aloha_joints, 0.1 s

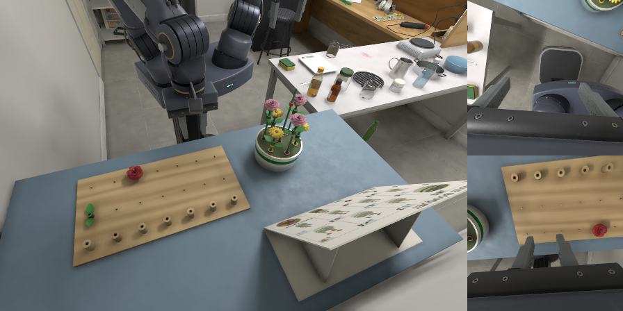R joints 7 24 7 90 -25 68 25, 483 -274 229, 0 1 -100, -26 -96 0, 35. L joints -32 -8 -7 110 -19 87 28, 296 192 351, 0 0 -100, 0 -100 0, 110. Torso joints 575. Camera 863 -456 632, -49 41 -76, 59 81 6
[-0.557, -0.139, -0.114, 1.924, -0.330, 1.515, 0.491, 1.00, 0.125, 0.420, 0.131, 1.571, -0.431, 1.188, 0.430, 0.32, 0.575]

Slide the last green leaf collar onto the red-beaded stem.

[-0.557, -0.138, -0.113, 1.924, -0.331, 1.516, 0.492, 1.00, 0.232, 0.414, 0.096, 1.601, -0.429, 1.116, 0.310, 0.32, 0.575]
